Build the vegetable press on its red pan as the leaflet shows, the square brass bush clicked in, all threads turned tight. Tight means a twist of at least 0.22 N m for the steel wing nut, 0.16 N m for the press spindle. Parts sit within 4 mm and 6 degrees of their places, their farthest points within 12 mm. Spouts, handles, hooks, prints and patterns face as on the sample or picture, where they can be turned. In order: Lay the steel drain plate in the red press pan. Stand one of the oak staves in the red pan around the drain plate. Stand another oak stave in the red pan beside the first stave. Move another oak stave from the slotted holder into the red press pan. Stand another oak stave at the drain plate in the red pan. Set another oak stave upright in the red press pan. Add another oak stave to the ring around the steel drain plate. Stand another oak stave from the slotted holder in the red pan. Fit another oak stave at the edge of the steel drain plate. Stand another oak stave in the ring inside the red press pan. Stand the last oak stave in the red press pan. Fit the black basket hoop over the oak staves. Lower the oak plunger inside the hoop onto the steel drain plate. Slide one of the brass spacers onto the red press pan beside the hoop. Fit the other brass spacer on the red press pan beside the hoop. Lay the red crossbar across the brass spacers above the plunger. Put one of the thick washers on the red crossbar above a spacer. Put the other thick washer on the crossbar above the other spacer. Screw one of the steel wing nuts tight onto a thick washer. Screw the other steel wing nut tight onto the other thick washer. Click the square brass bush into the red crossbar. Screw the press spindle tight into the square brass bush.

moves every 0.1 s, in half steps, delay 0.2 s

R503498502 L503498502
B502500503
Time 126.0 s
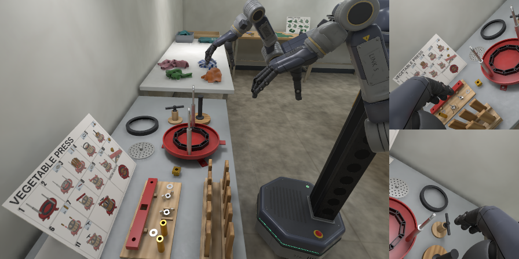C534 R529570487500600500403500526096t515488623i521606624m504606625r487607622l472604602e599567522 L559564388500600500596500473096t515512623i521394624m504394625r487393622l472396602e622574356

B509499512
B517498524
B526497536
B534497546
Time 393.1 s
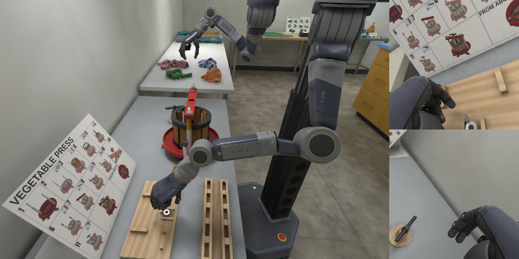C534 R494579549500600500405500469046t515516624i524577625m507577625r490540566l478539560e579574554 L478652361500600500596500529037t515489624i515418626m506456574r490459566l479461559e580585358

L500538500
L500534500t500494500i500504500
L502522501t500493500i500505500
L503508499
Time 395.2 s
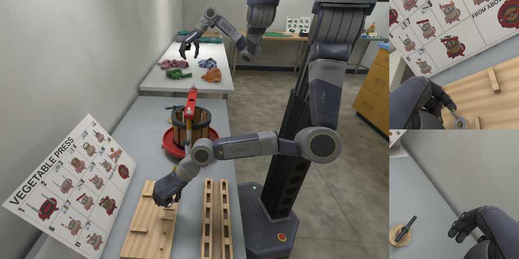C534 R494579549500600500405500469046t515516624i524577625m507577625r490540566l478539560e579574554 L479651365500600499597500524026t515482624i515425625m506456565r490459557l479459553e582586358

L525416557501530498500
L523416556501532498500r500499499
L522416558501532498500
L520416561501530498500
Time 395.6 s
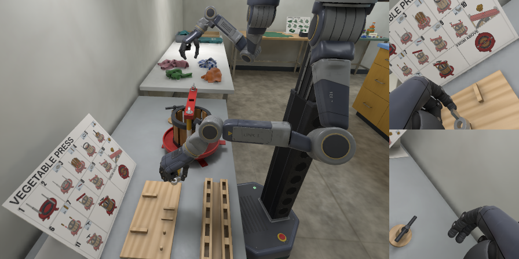C534 R494579549500600500405500469046t515516624i524577625m507577625r490540566l478539560e579574554 L484634376499600499600501505027t515482624i515425625m506455563r490458556l478458551e586584354

L519416563500530500500e470470469
L519418563500532500500e463468469
L519420565503532499500e454468475
L517424569503532499500e447470482
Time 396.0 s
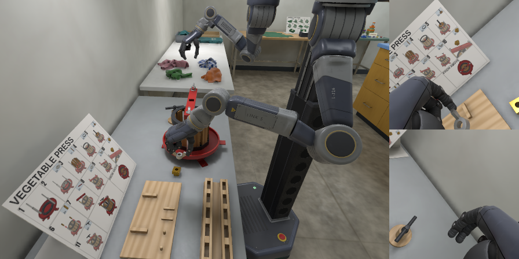C534 R494579549500600500405500469046t515516624i524577625m507577625r490540566l478539560e579574554 L489616389500600499598500482027t515482624i515425625m506455563r490457556l478458551e582578348

L516430570500530500500e440470489
L515436572500528500500e436470496
L515442572500524500500e436470503
L513450568501522498500e438474510
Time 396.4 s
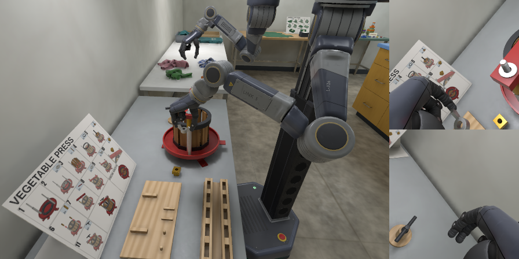C534 R494579549500600500405500469046t515516624i524577625m507577625r490540566l478539560e579574554 L492599404500600500591500459027t515482624i515425625m506455563r490457556l478458551e571571343

L511460563503520499500e443478513
L509468556502518501500e450480515
L509474549500514500500
L507480543500512500500
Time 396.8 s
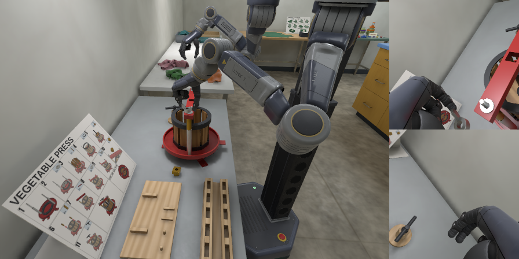C534 R494579549500600500405500469046t515516624i524577625m507577625r490540566l478539560e579574554 L494588420500600500583500444027t515482624i515425625m506455563r490457556l478458551e558566345

L506490530502508501500
L505500518502504501500
L503508507
L502512501500502500500
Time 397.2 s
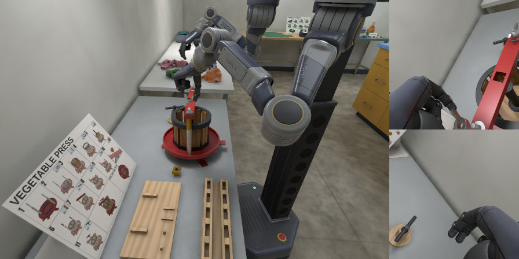C534 R494579549500600500405500469046t515516624i524577625m507577625r490540566l478539560e579574554 L495584429500600500577500437027t515482624i515425625m506455563r490457556l478458551e550563348

hold
hold
L503500499
hold
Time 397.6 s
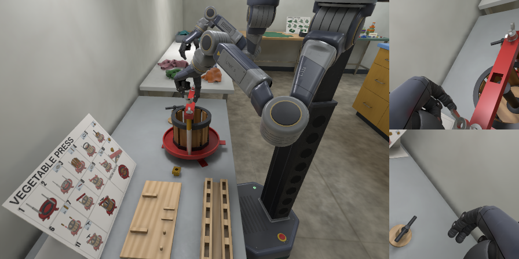C534 R494579549500600500405500469046t515516624i524577625m507577625r490540566l478539560e579574554 L495586430500600500577500436027t515482624i515425625m506455563r490457556l478458551e550564349

hold
L504500498
L504504498502498501500
L504510498
L503516499
L503520499
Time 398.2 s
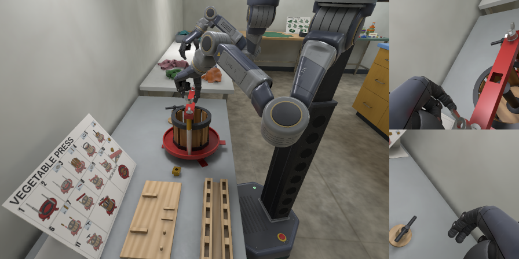C534 R494579549500600500405500469046t515516624i524577625m507577625r490540566l478539560e579574554 L496587430500600501577501436027t515482624i515425625m506455563r490457556l478458551e551564349

L501518498
L502516497
L504516498
L503516499
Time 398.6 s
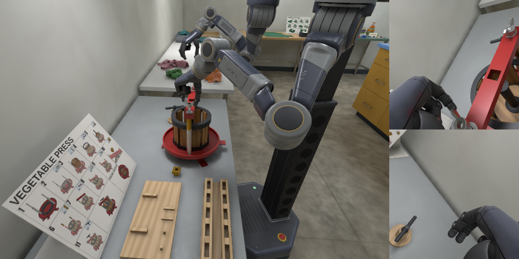C534 R494579549500600500405500469046t515516624i524577625m507577625r490540566l478539560e579574554 L496591430499600501577501436027t515482624i515425625m506455563r490457556l478458551e553567349

L503514499
L503508499
hold
Lt502489498
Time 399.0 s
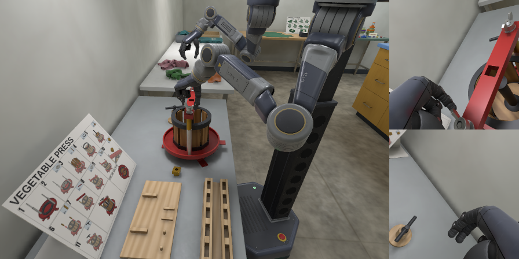C534 R494579549500600500405500469046t515516624i524577625m507577625r490540566l478539560e579574554 L496594430499600501577501436027t515482624i515425625m506455563r490457556l478458551e555569350

hold
Lt502491499i501509499
L503498499t500497500i500503500
L503496499498500499500t500501500i500499500e491490496
Lt500502500i500498500
L506500502t500503500i500497500
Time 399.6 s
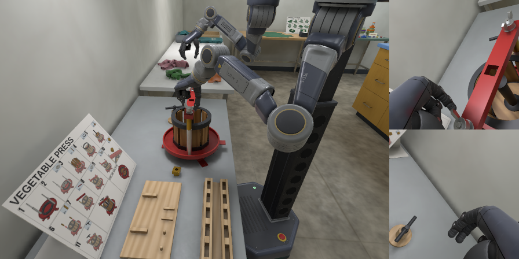C534 R494579549500600500405500469046t515516624i524577625m507577625r490540566l478539560e579574554 L496595430500600501577501436028t514483624i514424625m506455563r490457556l478458551e555569350

L517500507t500504500i500496500
L529500510t500502500i500498500m500501503r500501502l500501502
L536498504m500500506r500501504l500501503
L539498492t501499500m500501511r500502510l501502509
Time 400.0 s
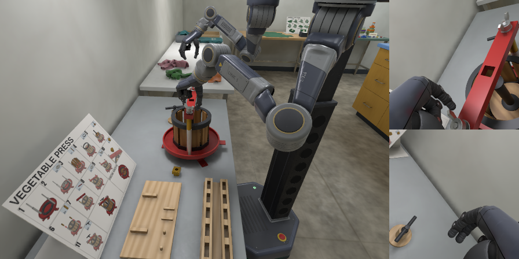C534 R494579549500600500405500469046t515516624i524577625m507577625r490540566l478539560e579574554 L498595431500600500577500436033t514486624i514420625m506455563r490457556l478458551e554568350

L538500479t501494500i501505500m500500508r500501508l501502507
L534500470t501498500i501503500m500500505r500501506
L520500458t501496500i501504500m500500501r500500501
L502500453t500501500i500499500m500500501r500500501
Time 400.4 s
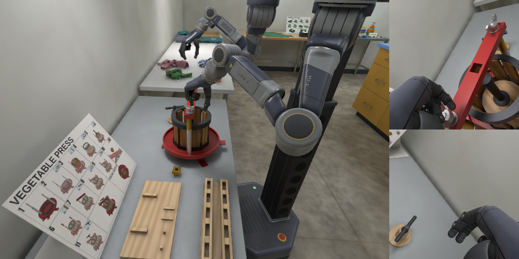C534 R494579549500600500405500469046t515516624i524577625m507577625r490540566l478539560e579574554 L505595429500600500577500437029t515484624i515422625m506456573r490459565l479461559e559570348

L481500459i500499500e516484479
L465500470
L453500488i499500500
L453500510
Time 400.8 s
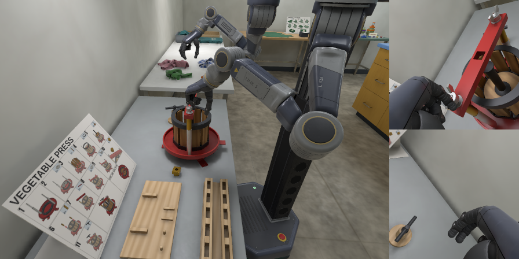C534 R494579549500600500405500469046t515516624i524577625m507577625r490540566l478539560e579574554 L504595421500600500577500436029t515484624i516423625m506456574r490460566l479461559e567570344

L466500530i498498500
L486500543
L508500546i499496500
L528498540
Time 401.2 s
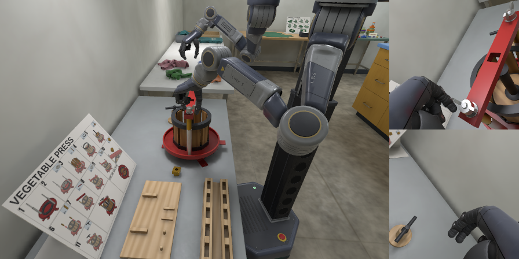C534 R494579549500600500405500469046t515516624i524577625m507577625r490540566l478539560e579574554 L496595424500600500577500436028t515484624i515425625m506456574r490460566l479461559e559567346

L545498523i500497500e505508503
L551500503e523508491
L545500479i501501500
L533500462i501503500
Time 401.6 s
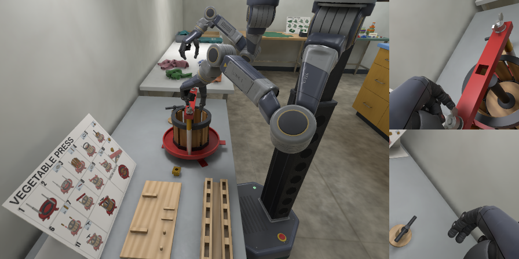C534 R494579549500600500405500469046t515516624i524577625m507577625r490540566l478539560e579574554 L502595431500600500577500437031t515484624i514419625m506456574r490460566l479461559e556569349

L512500453i501505500
L490500453i501506500
L469500463i500506500
L455500477i500505500
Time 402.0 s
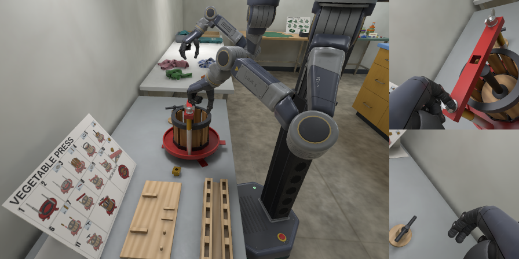C534 R494579549500600500405500469046t515516624i524577625m507577625r490540566l478539560e579574554 L507595424500600500577500436031t515484624i515419625m506456574r490460566l479461559e565570345

L451500501
L459500523i499500500
L478500541i499496500e455492518
L500500548i499495500
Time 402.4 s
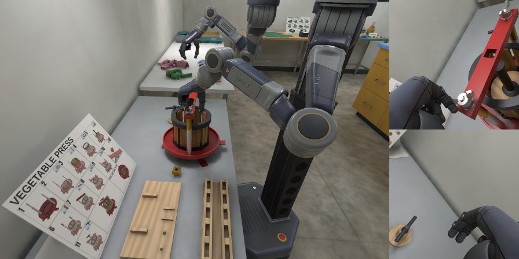C534 R494579549500600500405500469046t515516624i524577625m507577625r490540566l478539560e579574554 L498595421500600500577500436027t515484624i516428625m506456574r490460566l479461559e563568344

L522498543i499494500
L541498532
L549500509i500497500
L549500487
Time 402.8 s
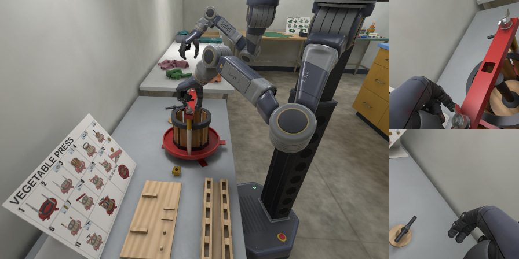C534 R494579549500600500405500469046t515516624i524577625m507577625r490540566l478539560e579574554 L498595430500600500577500437030t515484624i514422625m506456574r490460566l479461559e555567348

L536500467i501502500
L519500453
L496500452i501505500
L475500457i500506500
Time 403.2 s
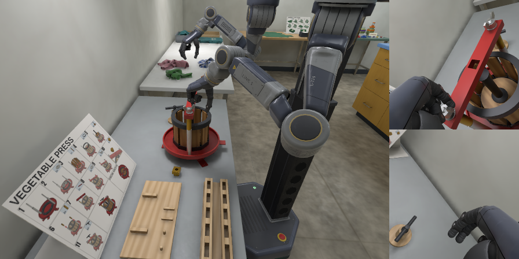C534 R494579549500600500405500469046t515516624i524577625m507577625r490540566l478539560e579574554 L507595427500600500577500436032t515484624i515418625m506456574r490460566l479461559e562570346

L460500474i500505500e488482490
L451500491i499503500
L457500515
L471500533
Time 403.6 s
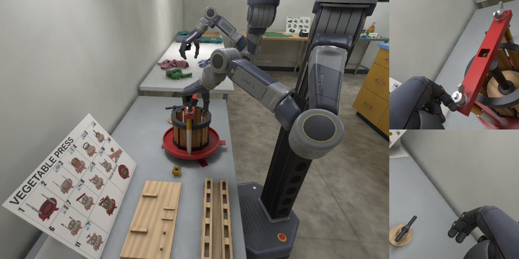C534 R494579549500600500405500469046t515516624i524577625m507577625r490540566l478539560e579574554 L501595420500600500577500436028t515484624i516426625m506456574r490460566l479461559e566568343

L492500545i499496500
L514500548i499495500
L536500536i499495500
L547498519
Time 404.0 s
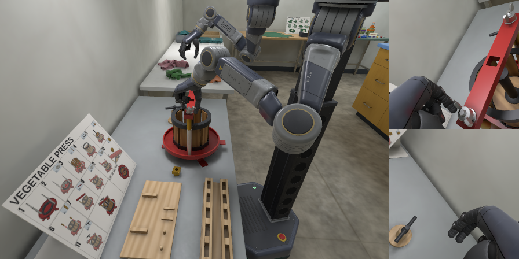C534 R494579549500600500405500469046t515516624i524577625m507577625r490540566l478539560e579574554 L496596427500600500577500437028t515484624i515426625m506456574r490460566l479461559e557567346

L549498494i501499500e528506487
L544500474
L526500457i501503500
L506500451i501505500
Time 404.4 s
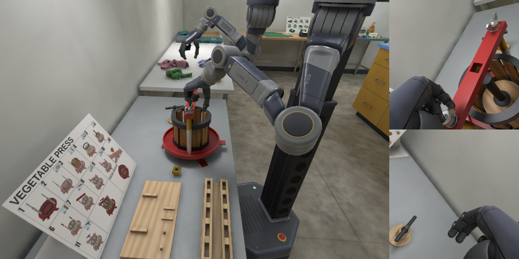C534 R494579549500600500405500469046t515516624i524577625m507577625r490540566l478539560e579574554 L505596430500600500577500437031t515484624i514419625m506456574r490460566l479461559e559569347

L484500456
L464500467i500505500
L454500486i499504500
L452500507i499502500
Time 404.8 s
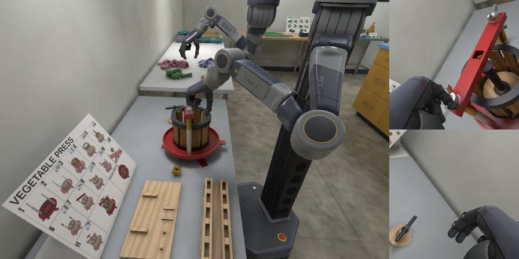C534 R494579549500600500405500469046t515516624i524577625m507577625r490540566l478539560e579574554 L505596421500600500577500436030t515484624i516422625m506456574r490460566l479461559e567569343

L465500527i499499500
L483500544i499496500
L507500548i499495500e468500520
L527500542i499495500e484504513
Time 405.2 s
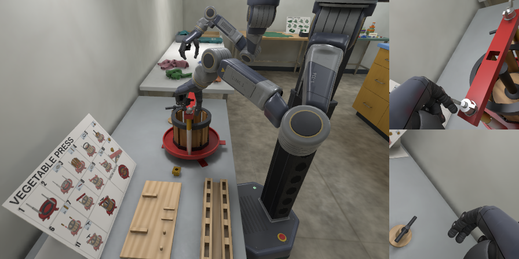C534 R494579549500600500405500469046t515516624i524577625m507577625r490540566l478539560e579574554 L496596424500600500577500436027t515484624i515427625m506456574r490460566l479461559e560567345

L544498524i500496500e507510504
L552498505e525512495
L546500480e538508482
L534500463
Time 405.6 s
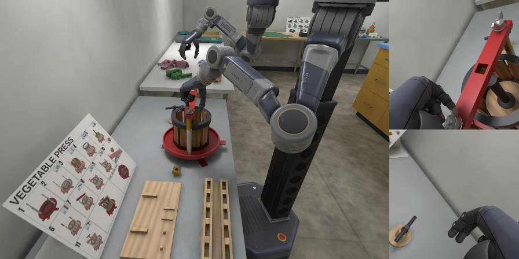C534 R494579549500600500405500469046t515516624i524577625m507577625r490540566l478539560e579574554 L502596431500600500577500437031t515484624i514420625m506456574r490460566l479461559e556568348

L512500453i501504500
L491500451
L470500461i500506500
L456500476
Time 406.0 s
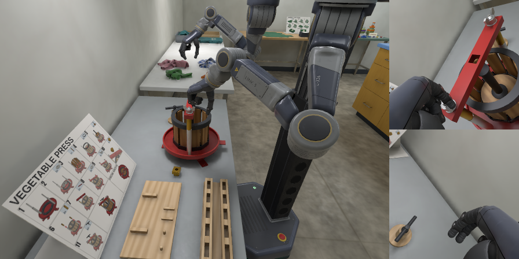C534 R494579549500600500405500469046t515516624i524577625m507577625r490540566l478539560e579574554 L507596424500600500577500436031t515484624i515419625m506456574r490460566l479461559e565569344

L456500490i499503500
L459502497
L466502494i496492501
Li495485502
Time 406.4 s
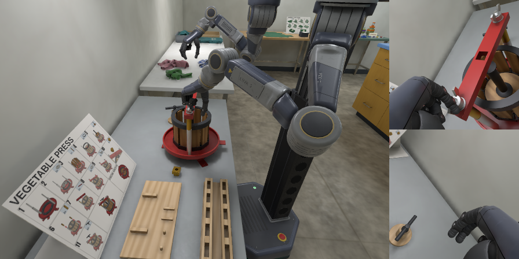C534 R495579550500600499405499469046t515516624i524577625m507577625r490540566l478539560e579574554 L502596423501600501576499434024t515484624i519434624m506456574r490460566l479461559e564567343

Li494480502
Li493477502
Li492474502
Li492472501
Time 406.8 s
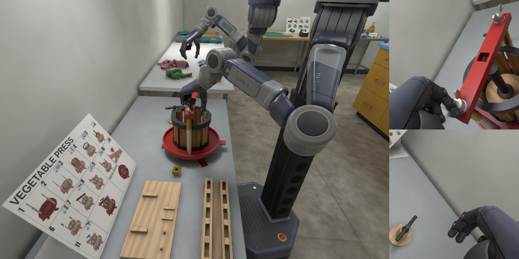C534 R495579549500600500405499469046t515516624i524577625m507577625r490540566l478539560e579574554 L501596423501600501576499434022t515484624i519438624m506456574r490460566l479461559e562567344

Li491469500
Li490467499
Li489465498
Li488464497
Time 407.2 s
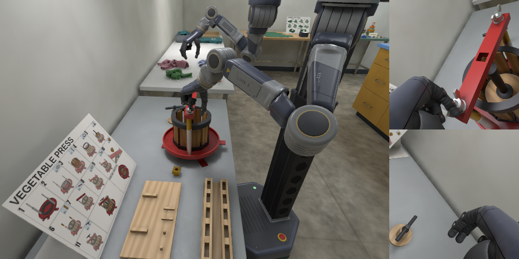C534 R495579549499600500405499469046t515516624i524577625m507577625r490540566l478539560e579574554 L501596423502600501575499434023t515484624i517435624m506456574r490460566l479461559e562567344

Li488462497
Li488461496
Li488459495
Li488459495
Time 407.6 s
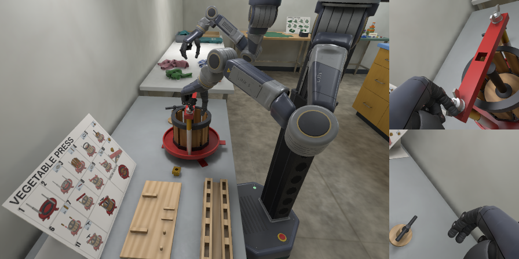C534 R495579549499600500405499469046t515516624i524577625m507577625r490540566l478539560e579574554 L502596423502600501575499434024t515484624i516433624m506456574r490460566l479461559e562567344

hold
hold
L464500489
L463500490
L462500492
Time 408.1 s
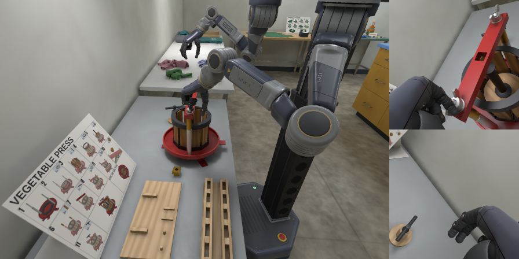C534 R495579549499600500405499469046t515516624i524577625m507577625r490540566l478539560e579574554 L502596423502600501575499434025t515484624i516432624m506456574r490460566l479461559e562567343

L463500495i489459495
hold
hold
L474500485
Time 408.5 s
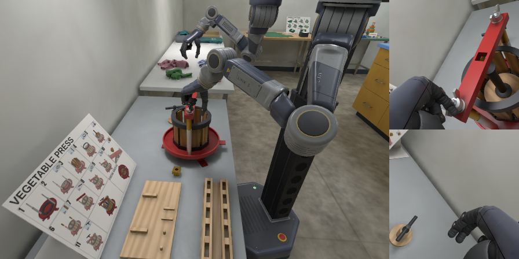C534 R495579549499600500405499469046t515516624i524577625m507577625r490540566l478539560e579574554 L502596423502600500575499434024t515484624i516433624m506456574r490460566l479461559e561567344

L484500477
L494500477i490460495e522498488
L497498479
L491488485
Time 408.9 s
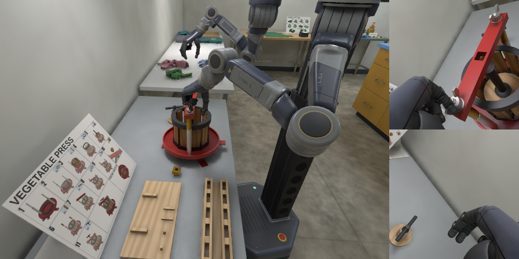C534 R495579549499600500405499469046t515516624i524577625m507577625r490540566l478539560e579574554 L503596422502600501575499434027t515484624i515428624m506456574r490460566l479461559e563567343

L485474490i492473495
L480462494i492477495
L480462494i492479495
L492480497i499500500
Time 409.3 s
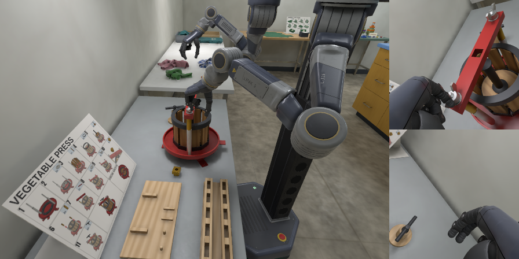C534 R494579549500600500405500469046t515516624i524577625m507577625r490540566l478539560e579574554 L505594421502600500575498434034t515484624i514414625m506456574r490460566l479461559e564565341

Li503519503
Li504522503
Li504520502
hold
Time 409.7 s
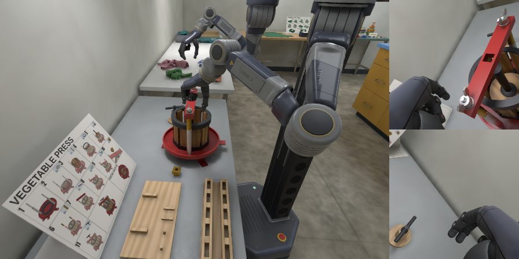C534 R493580549500600500405500469046t515516624i524577625m507577625r490540566l478539560e579574554 L502590420500600500577500436040t515484624i511403624m506456574r490460566l479461559e563564341

hold
hold
L513506499
L526514500
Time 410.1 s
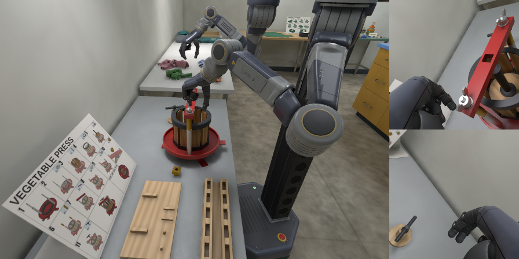C534 R494579549500600500405500469046t515516624i524577625m507577625r490540566l478539560e579574554 L503590420500600500577500436030t515484624i515422626m506456574r490460566l479461559e563564341

L524522499
L514528500
L504526501
L495518497
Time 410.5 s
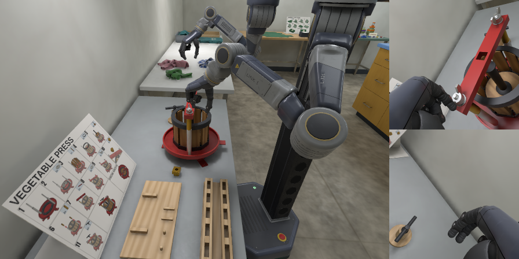C534 R494579549500600500405500469046t515516624i524577625m507577625r490540566l478539560e579574554 L506593420500600500577500437029t515484624i515423626m506456574r490460566l479461559e567567341

L484508495
L478502493
L474498492
L472500488i498496500
